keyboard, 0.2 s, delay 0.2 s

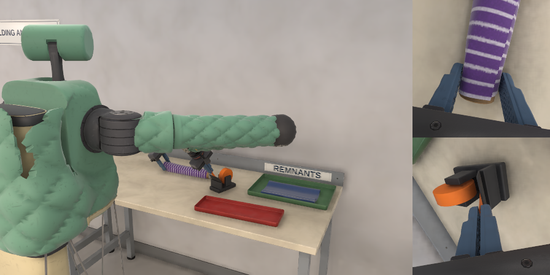R 14 675 1733, 44 79 42, -57 61 -55, 2. L -232 768 2050, 47 87 14, -44 37 -82, 44. Base. Camera 799, 0 28 96, 100 1 0

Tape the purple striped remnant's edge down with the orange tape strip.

R> d2 r5 w1 z2 L> x3
